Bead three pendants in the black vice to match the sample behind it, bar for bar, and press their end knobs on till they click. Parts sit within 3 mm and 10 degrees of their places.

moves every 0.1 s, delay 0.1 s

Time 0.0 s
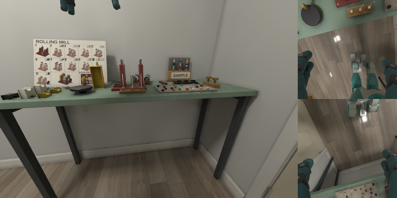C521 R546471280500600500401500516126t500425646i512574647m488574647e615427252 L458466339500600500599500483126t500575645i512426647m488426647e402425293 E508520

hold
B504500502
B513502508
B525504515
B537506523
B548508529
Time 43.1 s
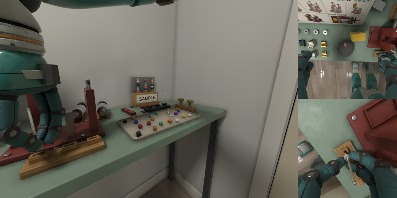C510 R450526290496600507486493599004t500488645i512512647m488505646e511438323 L394465281500600501583500555126t500575645i512426647m488426647e385425209 E466510

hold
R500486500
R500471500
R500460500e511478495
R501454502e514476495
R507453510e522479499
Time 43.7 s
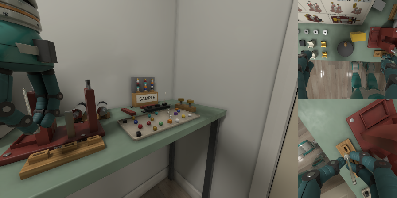C510 R450510291495600507487493599004t500488645i512512647m488505646e516430322 L394465281500600501583500555126t500575645i512426647m488426647e385425209 E466510

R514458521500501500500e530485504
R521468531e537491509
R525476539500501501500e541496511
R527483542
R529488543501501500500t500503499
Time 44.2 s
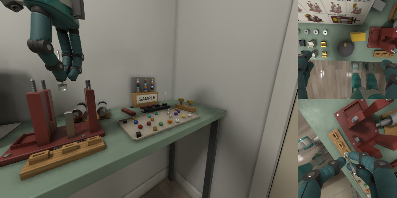C510 R461494308494600506488493599000t500491644i512507646m488505646e536426326 L394465281500600501583500555126t500575645i512426647m488426647e385425209 E466510

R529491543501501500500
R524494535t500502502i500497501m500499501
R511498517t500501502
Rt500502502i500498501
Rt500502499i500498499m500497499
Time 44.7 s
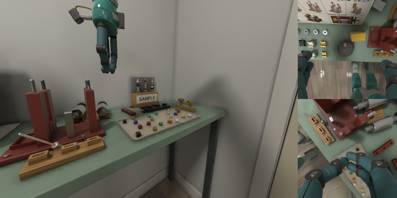C510 R471491322494600507489492599000t500493646i512505647m488505647e549429329 L394465281500600501583500555126t500575645i512426647m488426647e384425209 E466510

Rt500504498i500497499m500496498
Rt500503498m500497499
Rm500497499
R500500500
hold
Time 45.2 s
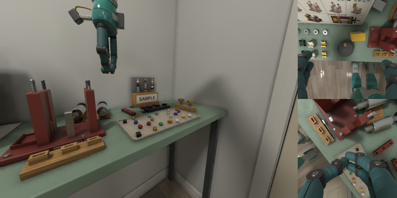C510 R471491322494600507489492599000t500494645i512504646m488504646e549429329 L394465281500600501583500555126t500575645i512426647m488426647e385425209 E466510

Rm500498499
hold
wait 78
R494500487500499500500
R487501473499498499500t500500499i500501500m500501500
R482508463499498499500t500494500i500507500m500507500
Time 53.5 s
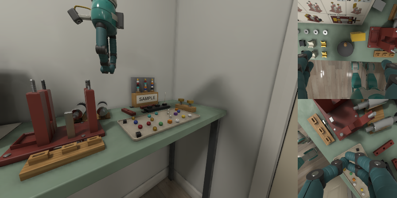C510 R469491318494600507488492599000t500494645i512504646m488504646e545428328 L394465281500600501583500555126t500575645i512426647m488426647e385425209 E466510

R481516459499497499500t500489500i500512500m500512500
R482526461499497499500t500489501i500511500m500511500e467501495
R485533468499497499500e469505496
R490535478e475510499
R494532488499498500500e482512501
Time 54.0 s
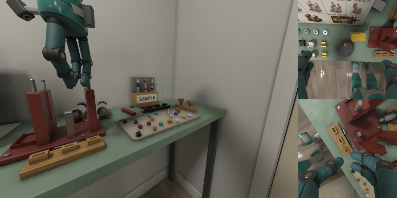C510 R460505298497600506483494598016t500483646i512516646m488516646e528430326 L394465281500600501583500555126t500575645i512426647m488426647e385425209 E466510

R498520495e492508502
hold
hold
hold
R500507500
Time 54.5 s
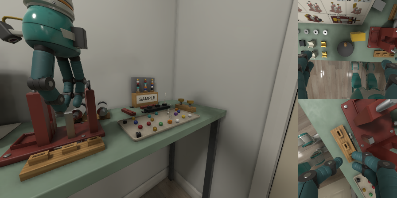C510 R459511297496600505481495598017t500482646i512516646m488516646e526432327 L394465281500600501583500555126t500575645i512426647m488426647e385425209 E466510

R499517500
R500528500
R500536500
R500539500501500500500
R500536500e489516502
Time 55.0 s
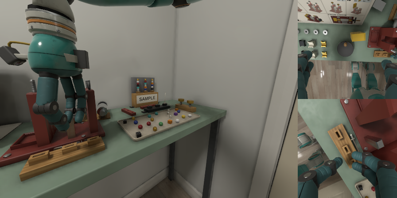C510 R459524297496600505481495598017t500482646i512516646m488516646e522440329 L394466281500600501583500555126t500575645i512426647m488426647e385425209 E466510

R500522500
hold
R500500500
hold
hold
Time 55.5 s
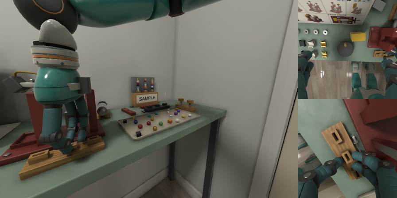C510 R459531297496600505481494598017t500482646i512516646m488516646e520442329 L394465281500600501583500555126t500575645i512426647m488426647e385425209 E466510

R500502501
R500503501
R500502500
hold
hold
Rt500505500i500495500m500495500
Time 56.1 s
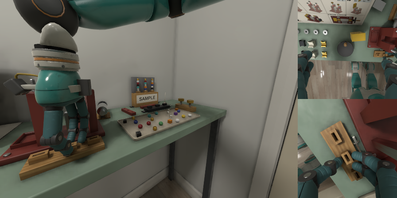C510 R459532297496600505481494598017t500482646i512516646m488516646e520443329 L394465281500600501583500555126t500575645i512426647m488426647e385425209 E466510

hold
Rt500506500
Rt500506500i500499500m500495500
Rt500500499m500495500
Rm500495500
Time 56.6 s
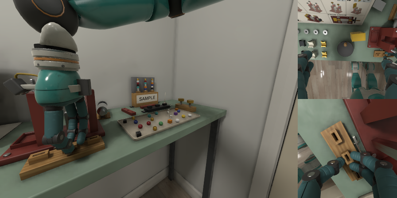C510 R459532297496600505481494598007t500488646i512514647m488510647e520443329 L394465281500600501583500555126t500575645i512426647m488426647e385425209 E466510

Rt500499499i500499499m500495500
Rt500504499i500498499m500500499
Rt500508498i500496499m500499499
Ri500495499
Ri500495498m500498499
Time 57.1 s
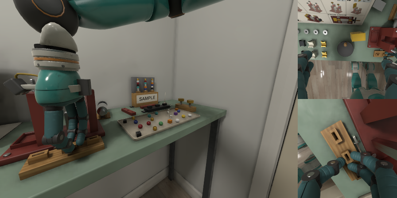C510 R459532297496600505481494598005t500489645i512514647m488507646e520443329 L394465281500600501583500555126t500575645i512426647m488426647e385425209 E466510

Rt500503499i500495498m500499499
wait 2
R503500501
R507500501
R512500501
R515500501
R517500502
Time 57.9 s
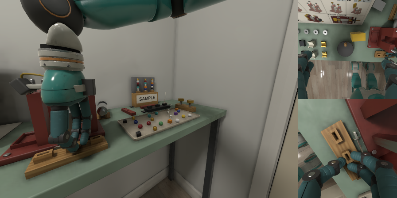C510 R463532297496600505481494598005t500489645i512514647m488507645e524442331 L394465281500600501583500555126t500575645i512426647m488426647e385425209 E466510

R517500502
R513500502
R509500501m500500501
hold
R501500500
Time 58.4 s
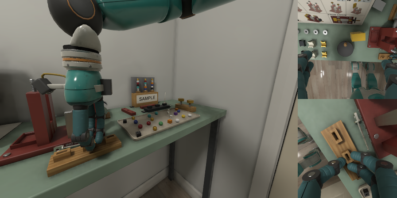C510 R469532298496600505481494598005t500489645i512514647m488507646e529442332 L394465281500600501583500555126t500575645i512426647m488426647e385425209 E466510

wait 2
Rt500502499i500497499
Rt500499500i500499500
Rt500498500i500502500m500502500
Rt500497500i500503500m500503500
Rt500496500i500504500m500505500
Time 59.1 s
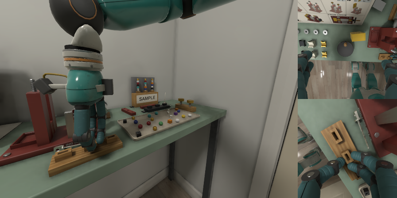C510 R469532298496600505481494598008t500487645i512515647m488508646e529442332 L394465281500600501583500555126t500575645i512426647m488426647e385425209 E466510

Rt500496500i500504500m500508500
Ri500501500
Ri500499500
Rt500499500
hold
R500499500
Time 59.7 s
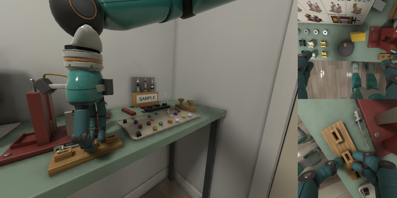C510 R469532298496600505481494598017t500483646i512517647m488516646e529442332 L394465281500600501583500555126t500575645i512426647m488426647e385425209 E466510

R500498500
R500498500
hold
hold
R500489500t500496500i500504500m500504500
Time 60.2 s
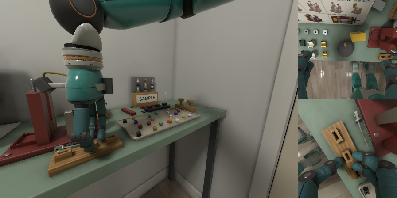C510 R469531298496600505481494598017t500482646i512517647m488516646e529441332 L394465281500600501583500555126t500575645i512426647m488426647e385425209 E466510

R500481500500499500500t500493500i500507500m500508500e506487497
R498485500501492500500m500507500
R495493500502485501500
R493498500503482501500
R493499500504481501500t500499500
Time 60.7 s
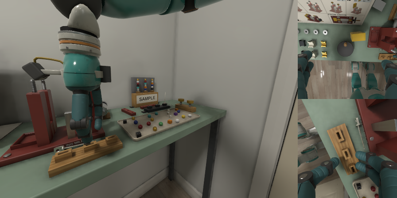C510 R468526298494600507464491593031t500476646i512524647m488523646e530438331 L394466281500600501583500555126t500575645i512426647m488426647e385425209 E466510

R493499500504481501500
R494499500503482501500
R494499500503482501500e497498498
R494500500503482501500e497497498
R493500500503481501500
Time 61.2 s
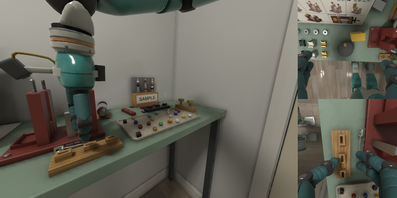C510 R464525298489599511434485574032t500475646i512524647m488524647e528438330 L394465281500600501583500555126t500575645i512426647m488426647e385425209 E466510

R493500500503481501500
R494500500503482501500
R494500500503482501500
R494500500503481501500
R493500500504481501500
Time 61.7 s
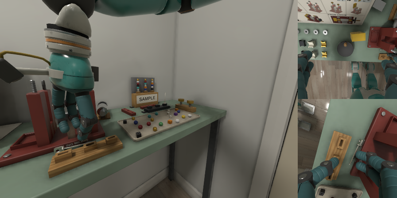C510 R460525298483598512411480541032t500475646i512524647m488524647e528439331 L394466281500600501583500555126t500575645i512426647m488426647e385425209 E466510

R493501500504482501500e498499499
R493501500503482501500e500499500
R494500501503482501500e502500501
R494500500503482502500e502501501
R494502500503482501500
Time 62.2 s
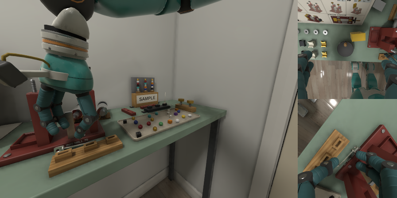C510 R457525298477597511404476511032t500475646i512524647m488524647e527439331 L394465281500600501583500555126t500575645i512426647m488426647e385425209 E466510

R493501501503482501500
R493501500503481501500
R494502500503481501500
R494502500503482501500
R493502501503482501500e500499500
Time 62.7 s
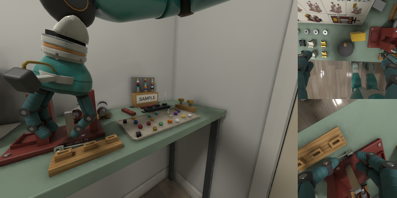C510 R453526298473596508406475475032t500475646i512524647m488524647e528441331 L394465281500600501583500555126t500575645i512426647m488426647e385425209 E466510

R493502501504482501500e499500500
R494502500504481501500e500502501
R494503500503481501500e501504502
R494503501503482501500e501504502
R495503501503485501500e500502501
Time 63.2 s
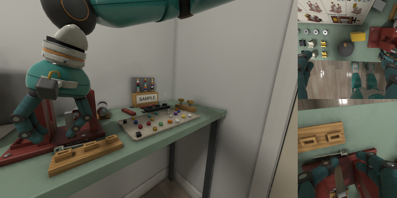C510 R449528299469595503423477441032t500475646i512524647m488524647e527442332 L394465281500600501583500555126t500575645i512426647m488426647e385425209 E466510

R496502500502488501500
R498501499501492501500
hold
R500500500
hold
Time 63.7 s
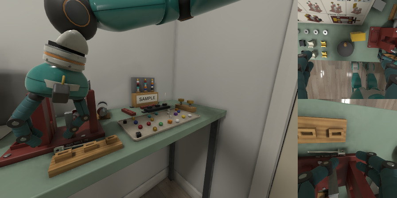C510 R448528298467595502429477433032t500475646i512524647m488524647e527443332 L394466281500600501583500555126t500575645i512426647m488426647e385425209 E466510

R500501501
R500504501
R500508501
R499509501500501499500
R499509502
R500508501
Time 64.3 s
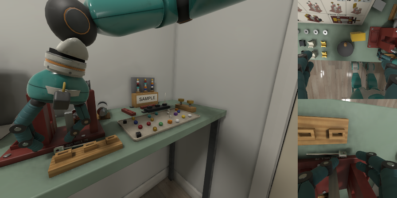C510 R448532299468595502428477434031t500476645i512524647m488524647e526445332 L394465281500600501583500555126t500575645i512426647m488426647e385425209 E466510

R500506500
R500507499
R500508499
R500508499t500498501
Rt500497502
